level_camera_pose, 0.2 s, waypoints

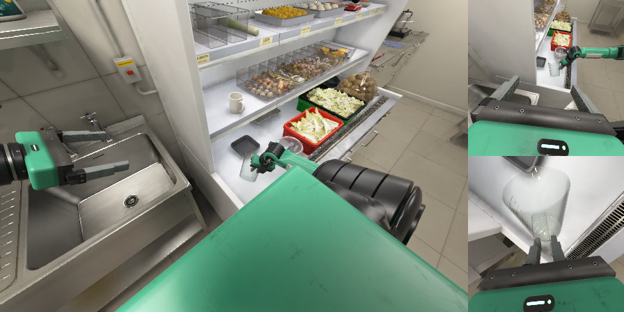R 114 694 469, -26 94 23, 95 29 -11, 22. L -285 270 238, 56 51 65, 72 9 -69, 110. Camera 865, 0 77 63, 100 0 0
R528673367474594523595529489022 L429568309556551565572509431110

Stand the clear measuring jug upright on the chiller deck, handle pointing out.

R532676367472590535596527507000
